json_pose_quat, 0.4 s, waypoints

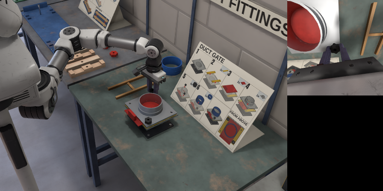R 739 -7 100, 0 0 -100, -15 99 0, 29. Base. Camera 89 -928 1030, 42 64 -65, 84 -54 1
{"arm": {"position": [0.739, -0.007, 0.100], "rotation": [0.001, 0.076, -0.997, -0.001], "gripper": 0.029}, "base": [0.000, 0.000, 0.000]}

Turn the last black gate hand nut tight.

{"arm": {"rotation": [0.001, -0.407, -0.913, -0.001], "gripper": 0.020}}
